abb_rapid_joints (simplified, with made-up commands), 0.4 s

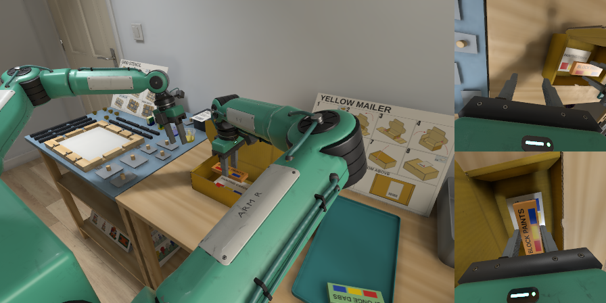R joints 107 11 -109 79 -71 79 -27, 640 4 94, 0 -2 -100, -100 1 0, 39. L joints 111 45 -107 94 115 -76 45, 623 215 142, 1 -27 -96, 1 -96 27, 51. Torso joints 477. Base. Camera 118 -372 562, 68 50 -53, 58 -81 -2
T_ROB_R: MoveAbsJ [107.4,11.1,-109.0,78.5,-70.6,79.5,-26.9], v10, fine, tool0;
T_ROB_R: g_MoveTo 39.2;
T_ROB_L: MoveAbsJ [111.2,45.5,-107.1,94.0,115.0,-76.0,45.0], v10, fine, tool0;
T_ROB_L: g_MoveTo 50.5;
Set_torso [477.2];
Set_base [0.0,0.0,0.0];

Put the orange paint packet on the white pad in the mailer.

T_ROB_R: MoveAbsJ [103.5,10.8,-110.7,78.8,-73.7,75.8,-26.1], v150, fine, tool0;
T_ROB_R: g_MoveTo 30.7;
Set_base [0.0,-0.1,0.0];
